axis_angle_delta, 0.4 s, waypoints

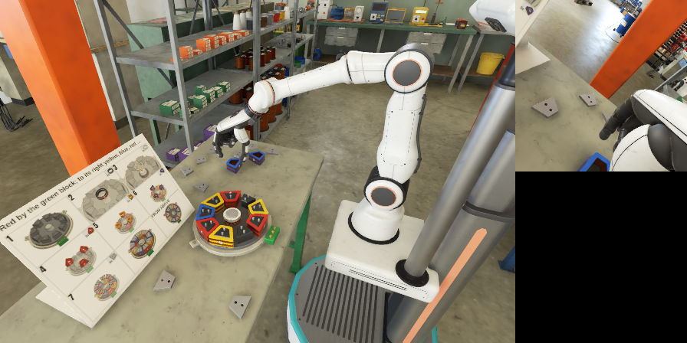R 619 -17 83, 1 1 -100, 100 8 1, 46, tips 21 20 177, 21 113 178, 9 62 105, -14 57 94, -30 55 84. Base. Camera 166 790 660, 32 -75 -58, -92 -39 0

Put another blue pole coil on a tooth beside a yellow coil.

position: 0.7 -3.5 -2.0; rotation: -0.63 -0.24 -0.74 1.2; gripper: 4.7; thumb: 0.0 0.0 0.0; index: 0.0 0.0 0.0; middle: 0.0 0.0 0.0; ring: 0.0 0.0 0.0; little: 0.1 0.0 -0.1
base: 0.0 0.0 0.0
